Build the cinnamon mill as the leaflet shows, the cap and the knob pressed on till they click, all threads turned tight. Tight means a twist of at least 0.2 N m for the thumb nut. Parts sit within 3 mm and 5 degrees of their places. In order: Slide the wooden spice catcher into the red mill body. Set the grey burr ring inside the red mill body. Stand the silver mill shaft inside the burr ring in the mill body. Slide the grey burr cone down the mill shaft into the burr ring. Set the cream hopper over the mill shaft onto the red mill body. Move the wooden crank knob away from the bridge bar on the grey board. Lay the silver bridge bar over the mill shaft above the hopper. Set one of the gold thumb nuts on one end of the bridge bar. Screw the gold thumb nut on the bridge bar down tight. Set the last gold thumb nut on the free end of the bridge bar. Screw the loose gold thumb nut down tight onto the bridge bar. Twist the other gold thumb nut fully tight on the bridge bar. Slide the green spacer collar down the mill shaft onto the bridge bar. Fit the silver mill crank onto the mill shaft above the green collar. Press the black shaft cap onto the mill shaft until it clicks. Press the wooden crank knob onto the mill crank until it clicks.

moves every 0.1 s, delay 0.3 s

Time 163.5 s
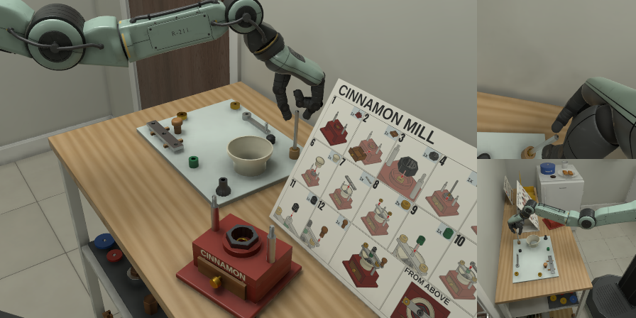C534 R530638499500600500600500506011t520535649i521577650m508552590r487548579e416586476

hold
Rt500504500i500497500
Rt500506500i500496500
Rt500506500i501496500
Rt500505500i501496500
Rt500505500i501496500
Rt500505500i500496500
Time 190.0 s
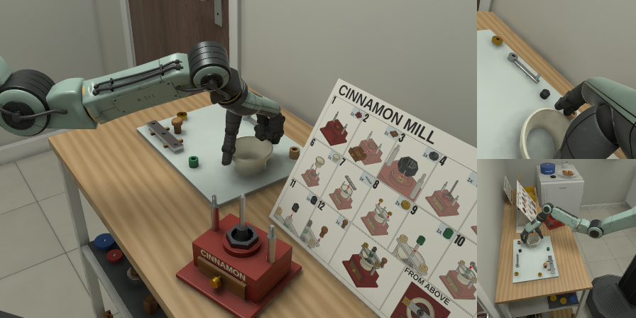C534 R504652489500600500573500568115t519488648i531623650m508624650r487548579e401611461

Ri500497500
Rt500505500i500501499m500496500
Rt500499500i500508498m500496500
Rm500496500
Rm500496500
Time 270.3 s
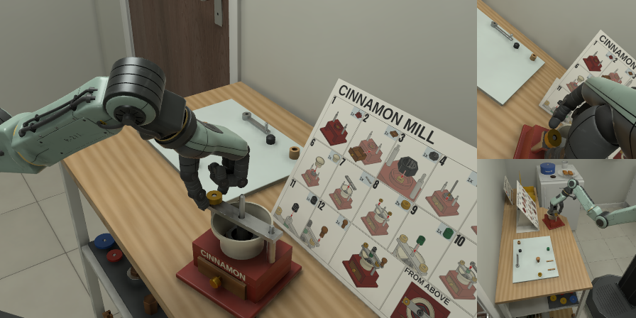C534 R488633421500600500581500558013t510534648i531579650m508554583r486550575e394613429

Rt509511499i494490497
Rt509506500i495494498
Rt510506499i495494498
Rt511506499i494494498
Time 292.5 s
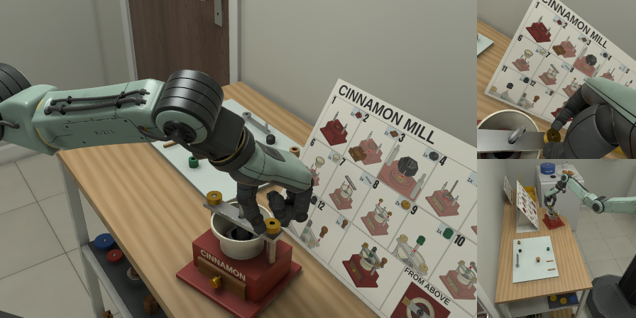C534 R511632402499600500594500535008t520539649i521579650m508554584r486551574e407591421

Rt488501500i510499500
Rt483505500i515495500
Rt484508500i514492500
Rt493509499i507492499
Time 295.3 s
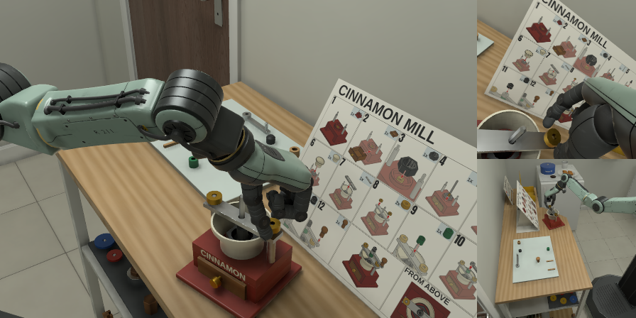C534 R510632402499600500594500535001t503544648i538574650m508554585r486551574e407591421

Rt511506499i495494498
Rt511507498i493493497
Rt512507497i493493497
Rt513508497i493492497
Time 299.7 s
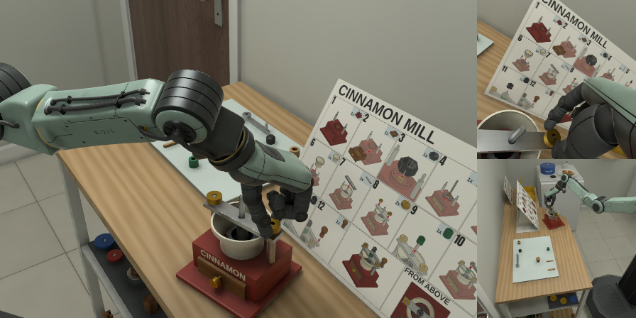C534 R511632402499600500594500535001t507543649i534573650m508554585r486551574e407591421

Rt510511496i495489497
Rt509512496
Rt504499500i499502500
Rt502496500i499504500
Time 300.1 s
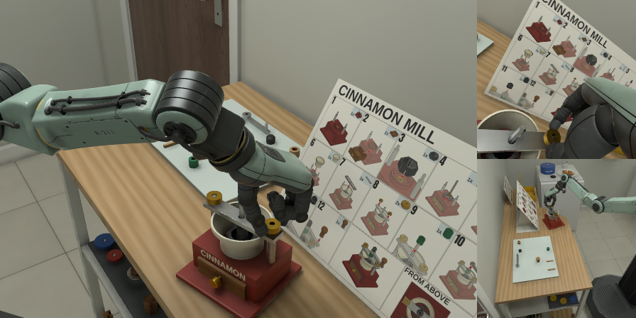C534 R511632402499600500594500535007t515539649i525578650m508554585r486551574e407591421

Rt500496500i500504500
Rt493498500i506502500
Rt485503500i513498500
Rt482507500i516493500
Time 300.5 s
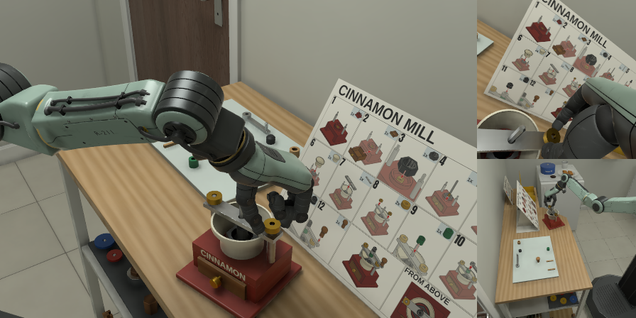C534 R511632402500600500594500535012t522536649i520581650m508554585r486551574e407591421

Rt488509499i512491499
Rt497509499i503491499
Rt505511499i496490498
Rt509511499i494489498
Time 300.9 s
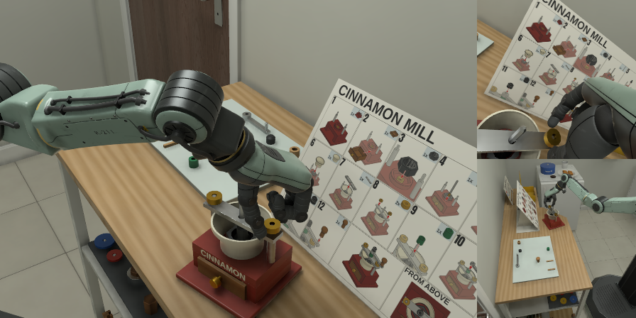C534 R511632402499600500594500535012t510536649i531581650m508554585r486551574e407591421

Rt510507500i495493498
Rt510506499
Rt511506498i495493497
Rt511506498i494493497
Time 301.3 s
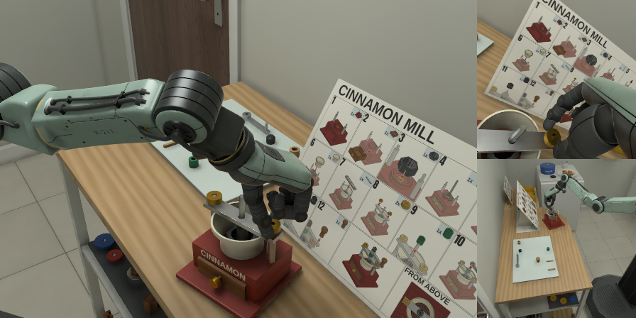C534 R510632402499600500594500535000t505545648i536571650m508554585r486551574e407591421

Rt512507498i493493497
Rt513508497i493492497
Rt513510497i493491497
Rt512511496i494490497
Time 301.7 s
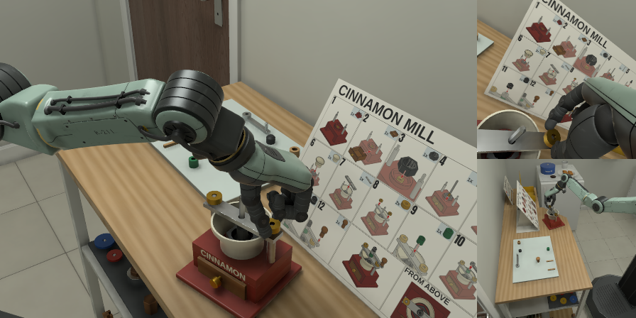C534 R511632402499600500594500535002t508542648i532574650m508554585r486551574e407591421

Rt510512496
Rt504500500i498501500
Rt501496500i499504500
Rt500496500i499504500
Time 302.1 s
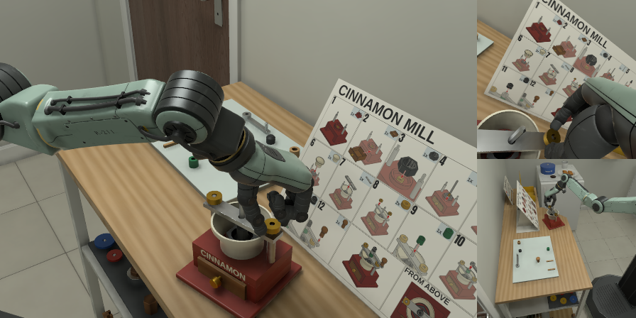C534 R511632402500600500594500535008t519538649i522578650m508554585r486551574e407591421

Rt495497499i503502499
Rt488501500i510499500
Rt483506500i516495500
Rt485508500i515492500
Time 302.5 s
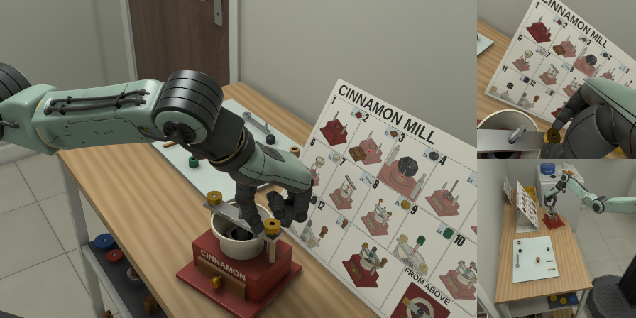C534 R510632402499600500594500535013t522535649i520582650m508554585r486551574e407591421

Rt493509499i507492499
Rt503510499i499491498
Rt509511499i494489498
Rt510507500
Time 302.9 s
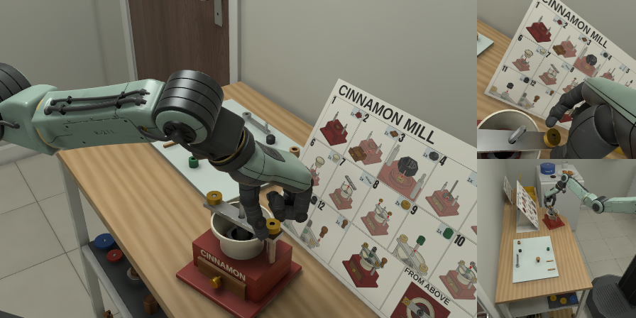C534 R511632402499600500594500535007t504539649i537578650m508554585r486551574e407591421

Rt510507499i495493498
Rt510507499i495493498
Rt511507498i494494497
Rt512507498i493493497
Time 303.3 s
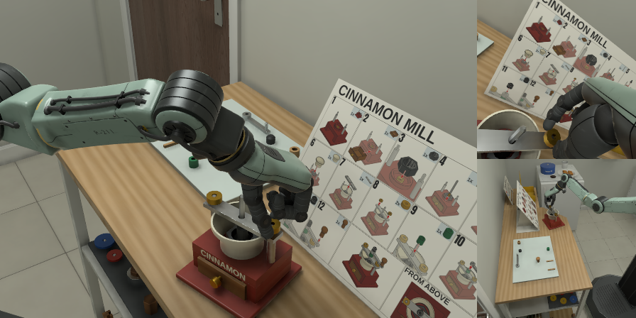C534 R510632402499600500594500535000t505545649i536571650m508554585r486551574e407591421

Rt512508497i492493497
Rt512509497i493491497
Rt511511496i494490497
Rt510512496
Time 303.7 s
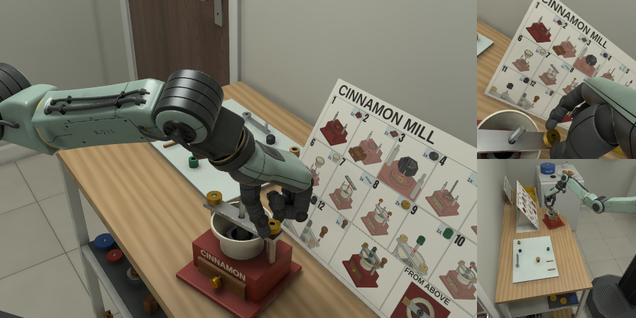C534 R511632402500600500594500535004t510541649i531575650m508554585r486551574e407591421

Rt504500499i497501499
Rt503498500i499503500
Rt502496500i499504500
Rt499497500i501503500
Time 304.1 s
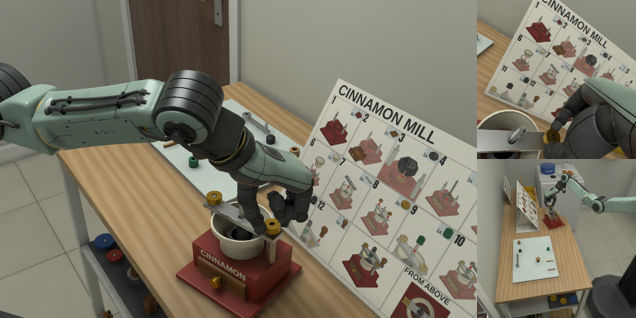C534 R511632402500600500594500535008t520538649i521578650m508554585r486551574e407591421

R500500500t491499500i507501500
Rt484503500i514497500
Rt483508500i516492500
Rt489509499i510491499
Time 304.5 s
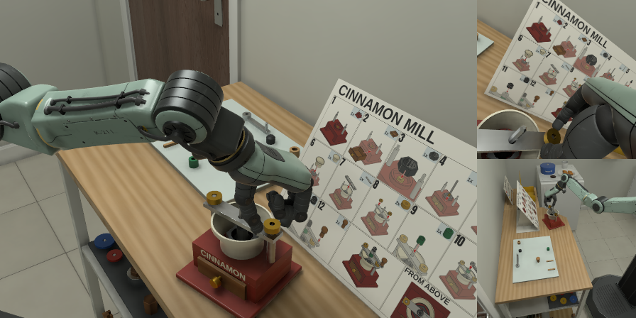C534 R510632402499600500594500535014t522535649i521582650m508554585r486551574e407591421

Rt499510499i502491499
Rt506511499i495490498
Rt509511499i494489498
Rt510506500i495493498
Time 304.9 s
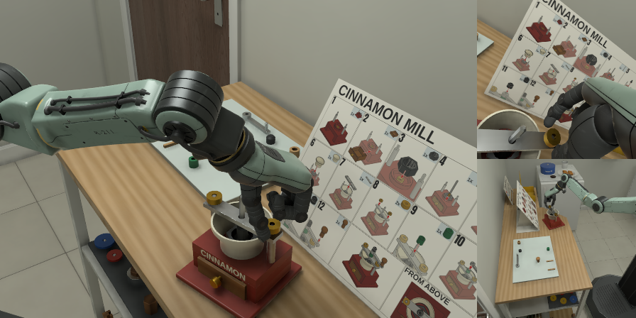C534 R511632402499600500594500535004t503541649i538575650m508554585r486551574e407591421

Rt510506499
Rt511506498i494494497
Rt511507498i493493497
Rt512507497i493493496
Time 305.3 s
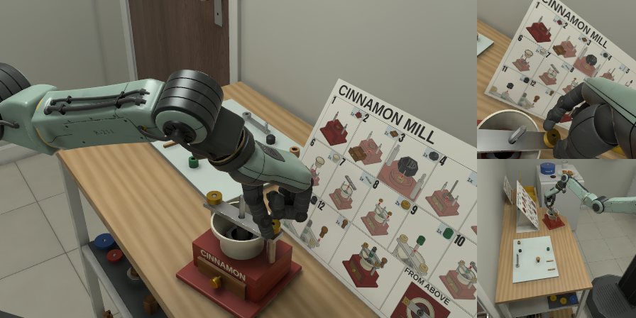C534 R510632402499600500594500535000t505545649i535571650m508554585r486551574e407591421

Rt512508497i493492497
Rt512510497i493491497
Rt511511496
Rt509512496
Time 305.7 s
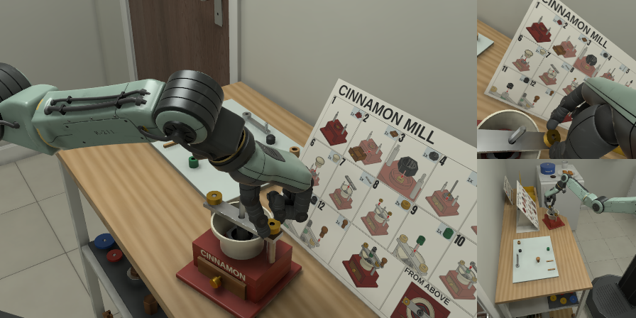C534 R511632402499600500594500535005t511541649i529576650m508554585r486551574e407591421

Rt504499499i499501500
Rt502496500i499504500
Rt500496500i499504500
Rt494497500i504502500
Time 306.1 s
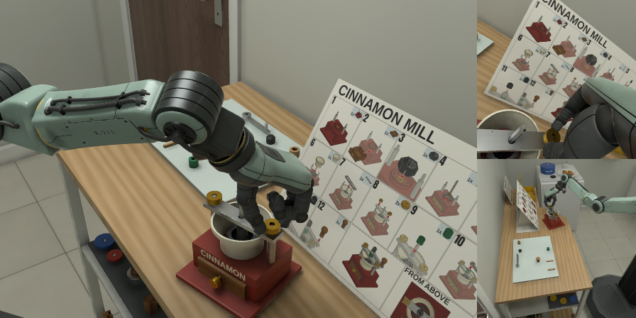C534 R511632402500600500594500535008t520538648i521578650m508554585r486551574e407591421

Rt487501500i512499500
Rt483506500i516494500
Rt485509500i513492500
Rt495510499i505491499
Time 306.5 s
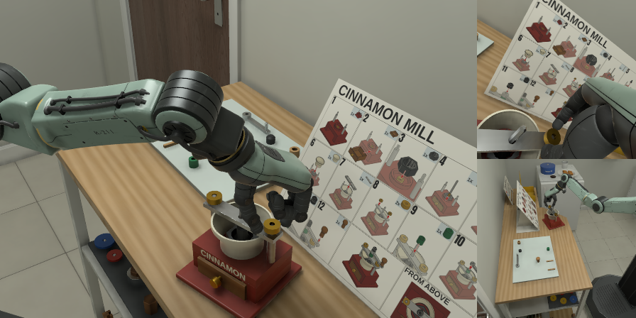C534 R510632402499600500594500535015t520534648i522583650m508554585r486551574e407591421

Rt504511499i497490498
Rt509511499i494489497
Rt510507500i495492498
Ri496493498
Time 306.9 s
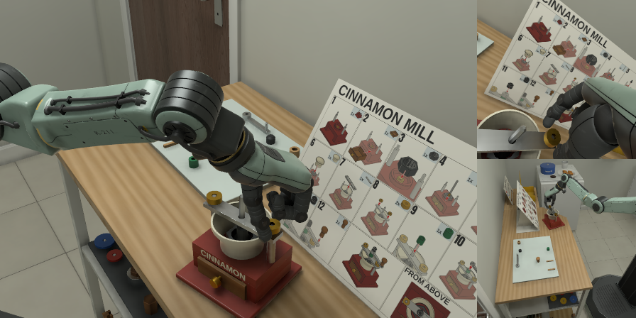C534 R510632402499600500594500535002t502542648i538574650m508554585r486551574e407591421

Rt511506499i495494498
Rt511506498i494494497
Rt512506497i493493497
Rt512508497i492492497
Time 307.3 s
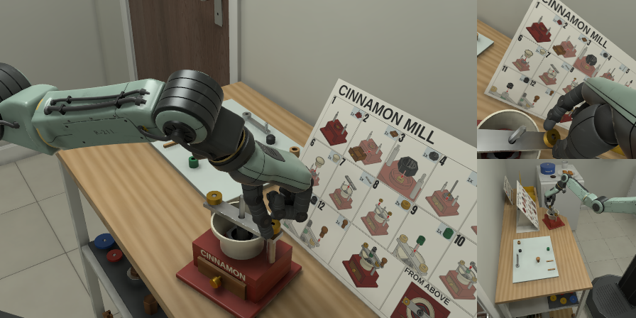C534 R511632402499600500594500535000t505545649i535572650m508554585r486551574e407591421

Rt513509497i493491497
Rt512511497i494490497
Rt510512496
Rt505500499i498501500
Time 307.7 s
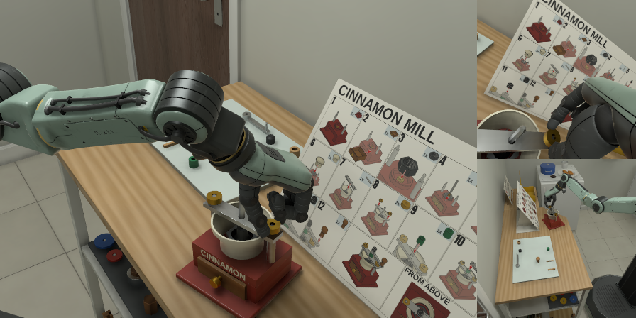C534 R511632402499600500594500535005t511541648i530576650m508554585r486551574e407591421

Rt503497499i499503500
Rt502496500i499504500
Rt497497500i502503500
Rt489500500i509500499
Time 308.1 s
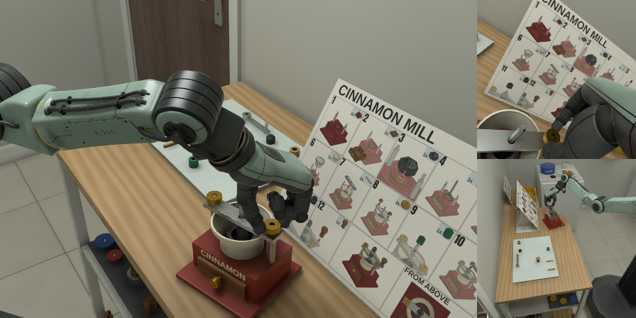C534 R511632402500600500594500535009t520538649i521579650m508554585r486551574e407591421

Rt483505500i515495500
Rt484508500i515492500
Rt491509500i508492500
Rt501510499i500491498
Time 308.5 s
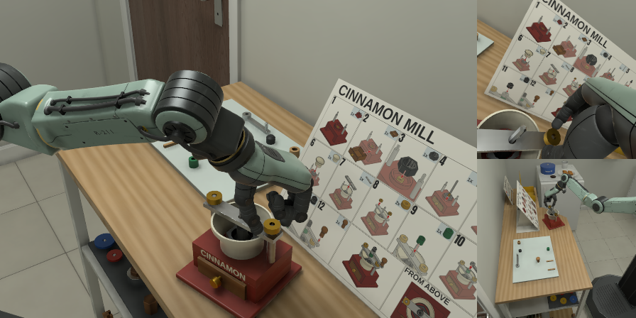C534 R510632402499600500594500535015t518534648i524583650m508554585r486551574e407591421

Rt508511499i495489498
Rt509511498i494489497
Rt509506500i495493498
Rt510506499i495494497
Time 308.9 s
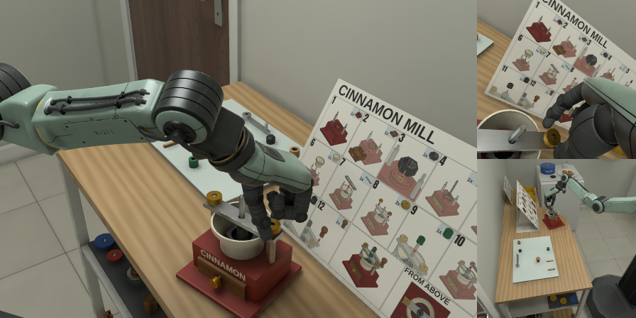C534 R510632402499600500594500535000t503544648i538573650m508554585r486551574e407591421

Rt511505498i494494497
Rt512506498i493493497
Rt513507497i493493497
Rt513509497i493492497
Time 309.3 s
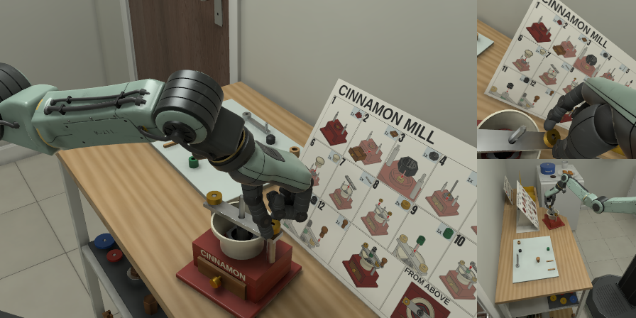C534 R510632402499600500594500535000t506544649i534572650m508554585r486551574e407591421

Rt512510497i494491497
Rt511511496i496489497
Rt508512496
Rt503499500i498502500
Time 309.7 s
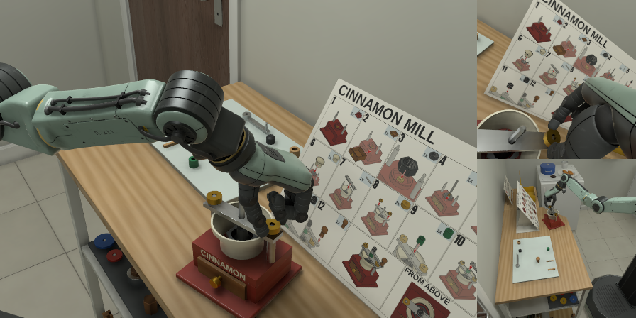C534 R511632402499600500594500535007t514539649i526577650m508554585r486551574e407591421

Rt502496500i499504500
Rt500496500
Rt493498500i506501500
Rt485503500i513498500
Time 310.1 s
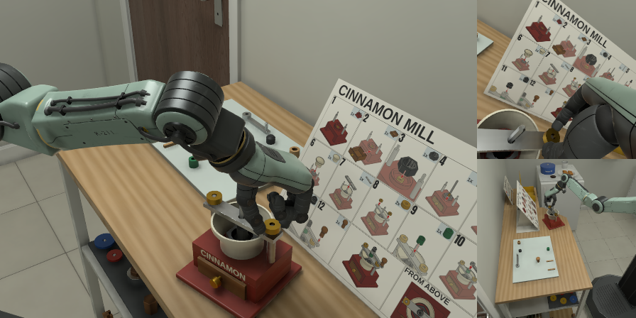C534 R511632401500600500594500535010t521538649i521579650m508554584r486551574e407591421

Rt482507500i516493500
R500500500t488509499i512492499
Rt497509499i503491499
Rt505511499i496490498
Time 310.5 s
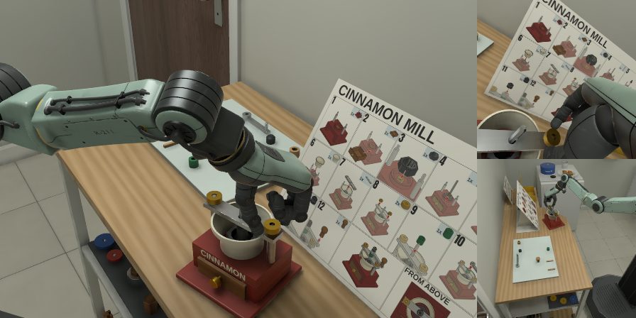C534 R511632402499600500594500535014t514535649i527582650m508554585r486551574e407591421

Rt509511499i494489498
Rt510507500i495492498
Rt510506499i496493497
Rt511506498i495493497
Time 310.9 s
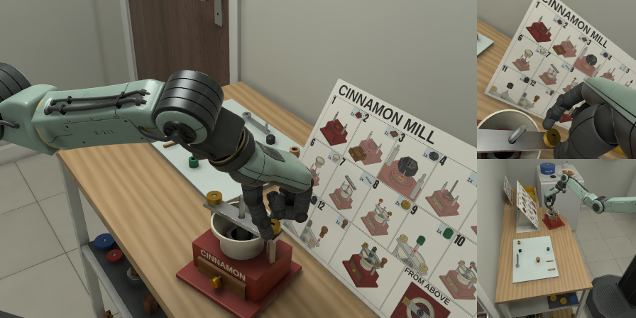C534 R511632402499600500594500535000t503544648i537572650m508554585r486551574e407591421

Rt512506498i494493497
Rt512507498i492493497
Rt513508497i492492497
Rt513510497i493491497
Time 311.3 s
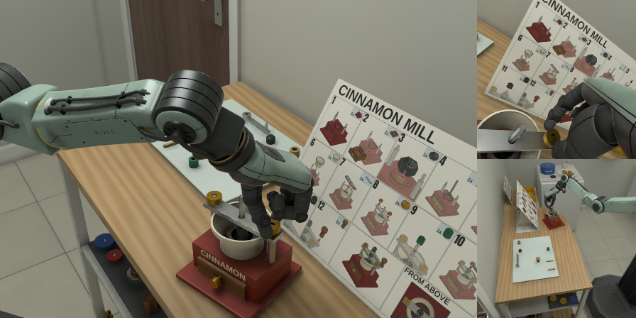C534 R511632402499600500594500535001t507544648i534573650m508554585r486551574e407591421

Rt512511496i495489497
Rt509512496
Rt503500500i498501500
Rt501496500i499504500
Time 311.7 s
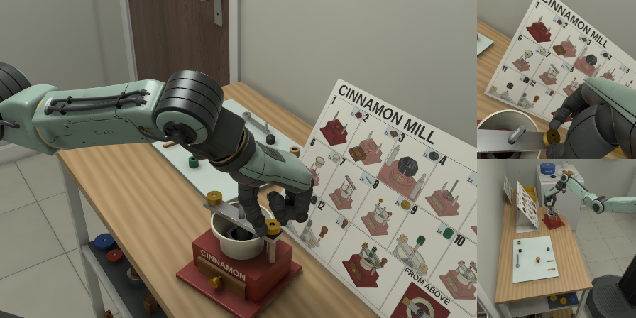C534 R511632402500600500594500535008t516539649i524578650m508554585r486551574e407591421

Rt500496500i499504500
Rt496497499i503503499
Rt488500500i510499500
R500500500t483505500i515495500
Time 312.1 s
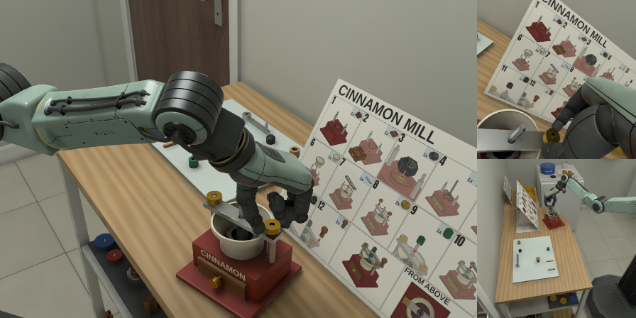C534 R511632402500600500594500535011t521537649i520581651m508554585r486551574e407591421

Rt485509500i515492500
Rt493510499i507492499
Rt503511499i499490498
Rt508511499i494489498
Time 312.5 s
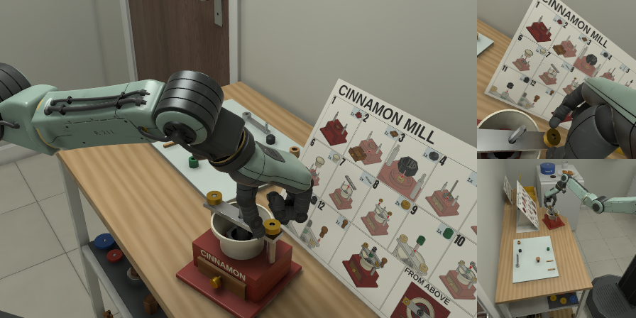C534 R511632402499600500594500535012t510535649i531581650m508554585r486551574e407591421

Rt510507500
Rt510506499i495493498
Rt510506499i495493497
Rt511507498i494493497
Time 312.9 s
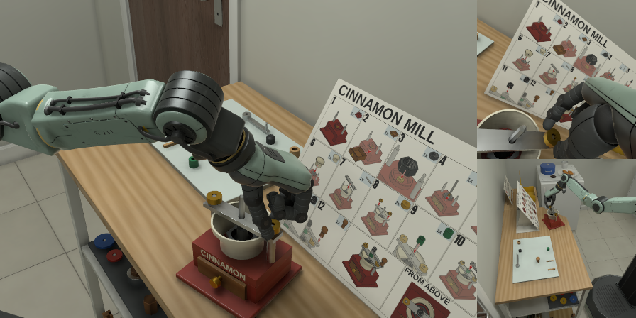C534 R511632402499600500594500535000t504545648i536572650m508554585r486551574e407591421

Rt511507498i493493497
Rt512508497i493492497
Rt512509497i493491497
Rt512510496i494490496
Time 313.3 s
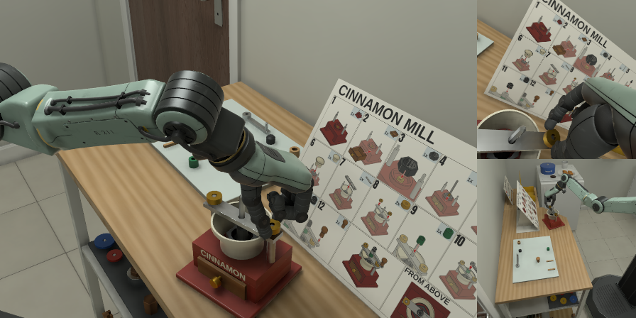C534 R511632402499600500594500535002t508542649i533574650m508554585r486551574e407591421

Rt510512496i496489497
Rt505500500i498501500
Rt502498500i499503500
Rt501496500i499504500
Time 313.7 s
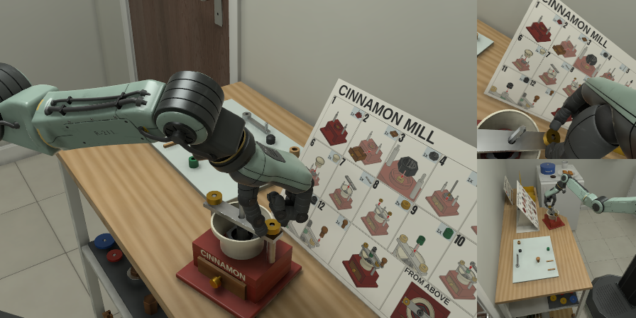C534 R511632402500600500594500535008t516539649i524578650m508554585r486551574e407591421

Rt499496499i501503499
Rt492499500i508501500
Rt485504500i514497500
Rt483508500i516492500
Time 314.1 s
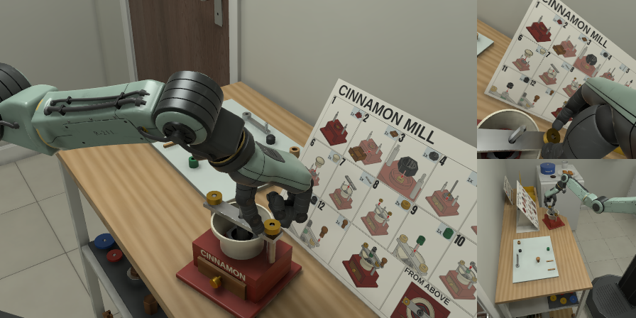C534 R510632402499600500594500535012t521536649i520581650m508554585r486551574e407591421

Rt489509500i510491500
Rt498509499i501491499
Rt506511499i495490498
Rt509511498i493489497
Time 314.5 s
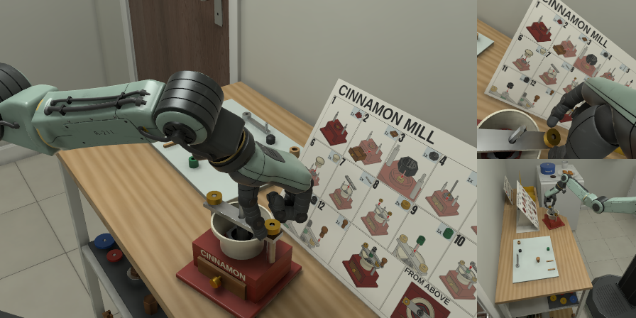C534 R511632402499600500594500535009t507538649i535579650m508554585r486551574e407591421

Rt510506500i495493498
hold
Rt511506499i495493498
Rt512506498i494493497
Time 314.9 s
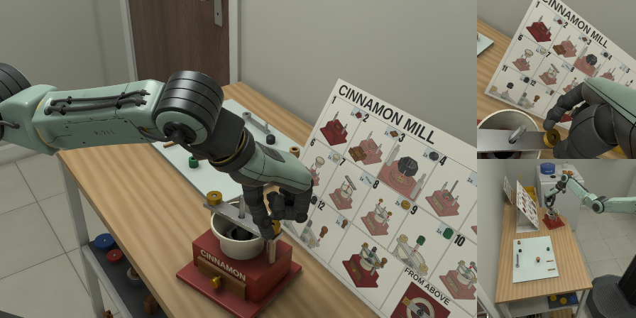C534 R511632402499600500594500535000t504546648i535571650m508554585r486551574e407591421

Rt513507497i493493497
Rt513508496i493492496
Rt512510496i493491496
Rt511511497i495490497
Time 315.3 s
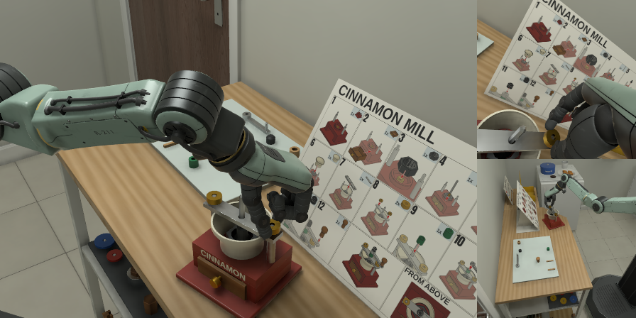C534 R511632402499600500594500535003t508542649i532575651m508554585r486551574e407591421

Rt509512497
Rt503499499i498501500
Rt502496500i499504500
Rt500496500i499504500
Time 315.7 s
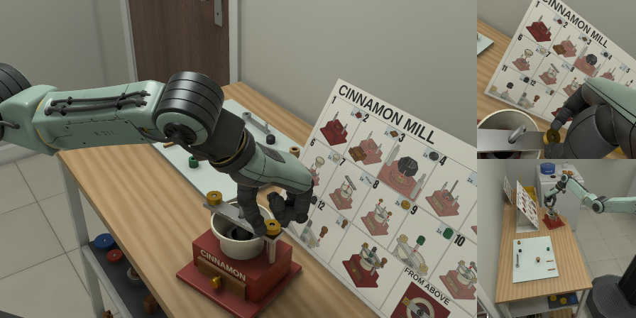C534 R511632402499600500594500535008t519538649i522578650m508554585r486551574e407591421

Rt495498500i505502500
Rt487501500i512498500
Rt483506500i516494500
Rt485508500i513492500
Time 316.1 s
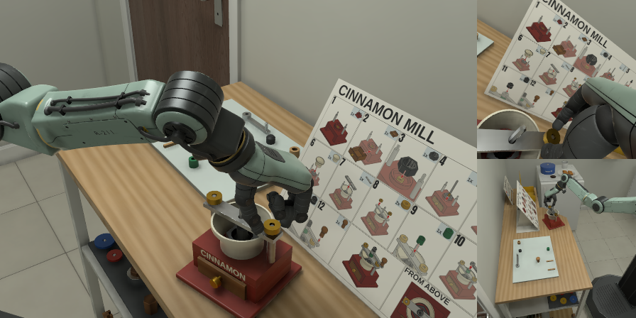C534 R511632402499600500594500535013t522536648i520581650m508554585r486551574e407591421

Rt495509499i505492499
Rt504511499i497490498
Rt509512498i494489497
Rt510507500i495492498
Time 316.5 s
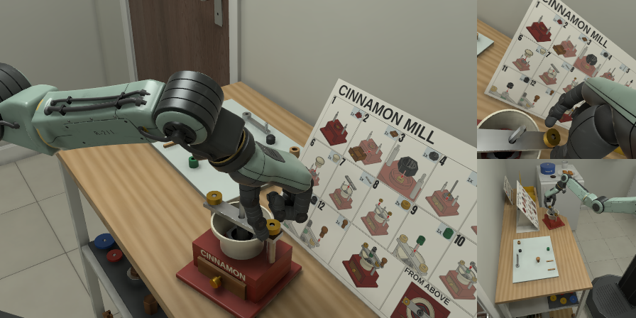C534 R511632402499600500594500535007t504539649i537577650m508554585r486551574e407591421

Ri495493498
Rt510506499i495493498
Rt511506498i494493497
Rt512507497i493493497
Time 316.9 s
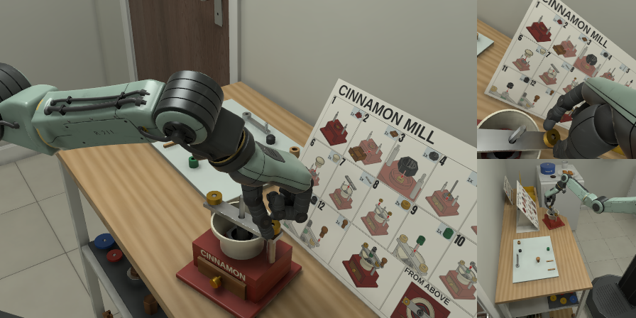C534 R511632402499600500594500535000t505546648i536571650m508554585r486551574e407591421

Rt513508497i493493497
Rt512509497i493491497
Rt511511497i494490497
Rt510512496
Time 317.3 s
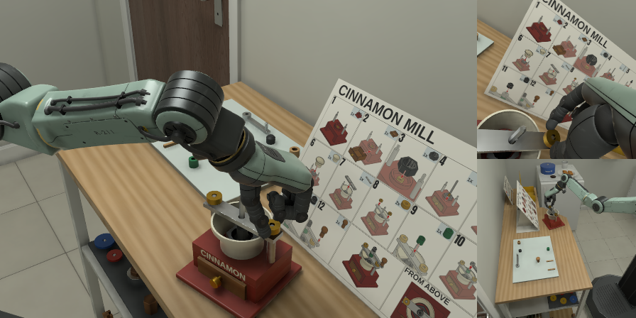C534 R511632402499600500594500535004t510541649i530575650m508554585r486551574e407591421

Rt505500499i498501500
Rt503497499i499503500
Rt502496500i499504500
Rt497497500i502503500
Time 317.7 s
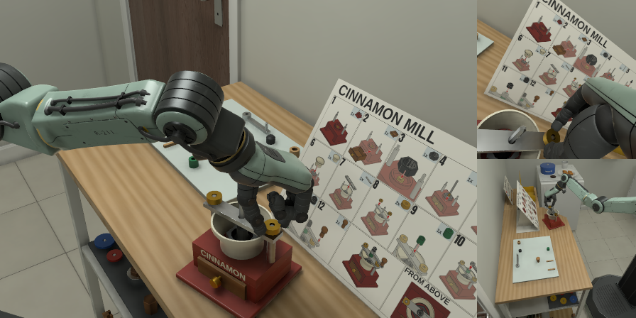C534 R511632402500600500594500535009t518538649i521578650m508554584r486551574e407591421

Rt490500500i509500499
R500500500t483505500i515496500
Rt484508500i515492500
Rt491509500i508492500
